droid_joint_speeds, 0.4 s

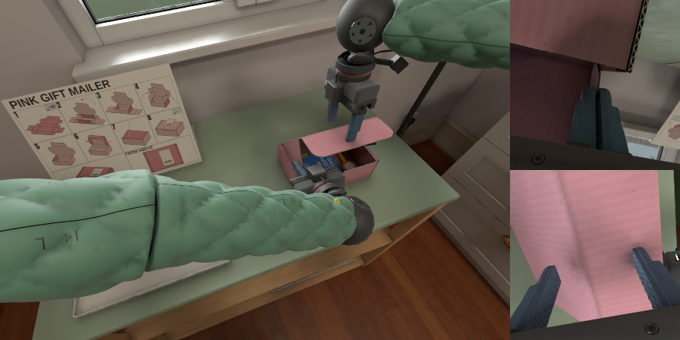R joints 110 31 -101 88 112 -95 -38, 825 -105 206, -11 -1 -99, -99 -7 11, 71. L joints 119 19 -128 118 31 -78 125, 810 -6 111, 93 7 -35, -8 100 -1, 2. Torso joints 453. Base. Camera 482 160 579, 59 -9 -80, -23 -97 -6

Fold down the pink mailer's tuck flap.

[0.00, 0.11, -0.01, 0.28, -0.37, 0.32, 0.16, 0.43, 0.00, 0.00, 0.00, 0.00, 0.00, 0.00, 0.00, 1.00, 0.000, 0.000, 0.000, 0.000]
